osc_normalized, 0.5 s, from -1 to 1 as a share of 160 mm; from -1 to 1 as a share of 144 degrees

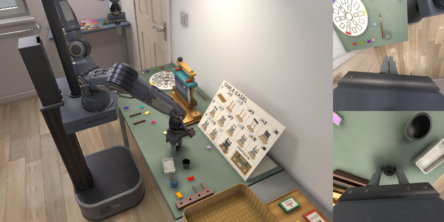R 347 -493 15, 0 1 -100, -87 -50 0, 43. L 338 333 328, 1 0 -100, -96 26 -1, 2. Base. Camera -22 -1257 911, 31 73 -62, 91 -41 -4

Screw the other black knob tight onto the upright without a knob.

[0.000, 0.000, 0.000, 0.000, 0.001, 0.000, 0.75, 0.000, 0.000, 0.000, 0.000, 0.000, 0.000, 0.89, 0.000, 0.000, 0.000]
